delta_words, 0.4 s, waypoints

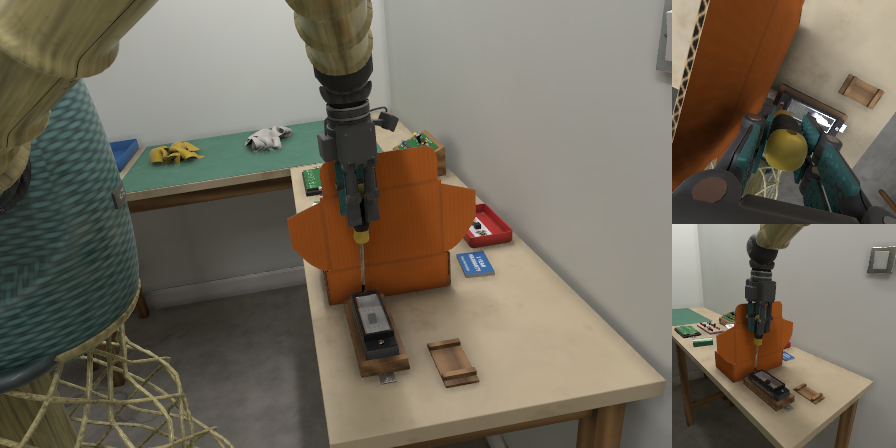R -4 334 774, 0 100 6, 27 6 -96, 31. Camera 549, -5 42 91, 99 12 0

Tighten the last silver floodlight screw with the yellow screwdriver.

R down 8 near 1 cw 7 close 9
